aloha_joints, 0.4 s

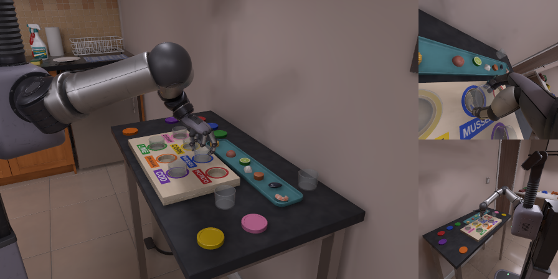R joints 119 47 49 118 72 91 -44, 456 -215 917, 0 0 -100, 37 -93 0, 44, tips 12 10 105, 20 66 105, 5 66 105, -8 36 47. Torso joints 758. Base. Camera -124 -900 1336, 61 69 -40, 74 -67 -2
[2.081, 0.823, 0.848, 2.066, 1.256, 1.585, -0.761, 0.54, 0.012, 0.010, 0.105, 0.020, 0.066, 0.105, 0.005, 0.066, 0.105, -0.008, 0.036, 0.047, 0.758, 0.000, 0.000, 0.000]

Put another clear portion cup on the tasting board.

[2.080, 0.823, 0.843, 2.065, 1.254, 1.580, -0.759, 0.36, 0.013, 0.022, 0.104, 0.020, 0.060, 0.105, 0.005, 0.060, 0.104, -0.008, 0.036, 0.047, 0.758, 0.000, 0.000, 0.000]
